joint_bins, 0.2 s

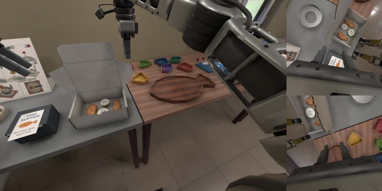R joints 106 6 -87 38 -82 105 -54, 577 -88 242, 0 4 -100, 100 -3 0, 36. L joints 96 50 -69 75 -75 96 -42, 531 256 248, 16 -41 -90, -95 -31 -2, 51. Torso joints 391. Base. Camera 120 -24 411, 71 -21 -67, -28 -96 0

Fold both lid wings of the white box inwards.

128 127 128 126 128 128 127 83 127 107 124 83 125 139 77 118 128 128 128 128
